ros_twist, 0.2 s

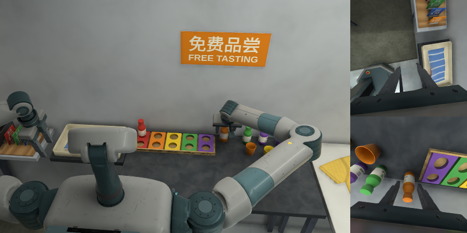R 731 -342 65, 50 0 -87, 0 100 0, 60. L 438 399 189, 18 0 -98, 98 -1 18, 59. Base. Camera -409 -211 1076, 77 7 -63, 8 -100 -1

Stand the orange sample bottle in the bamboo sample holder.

right_twist: {linear: {x: 0.013, y: 0.000, z: -0.018}, angular: {x: 0.00, y: 0.00, z: 0.00}}
right_gripper: {position: 0.060}
left_twist: {linear: {x: 0.000, y: 0.000, z: 0.000}, angular: {x: 0.00, y: 0.00, z: 0.00}}
left_gripper: {position: 0.059}
cmd_vel: {linear: {x: 0.000, y: 0.000}, angular: {z: 0.00}}
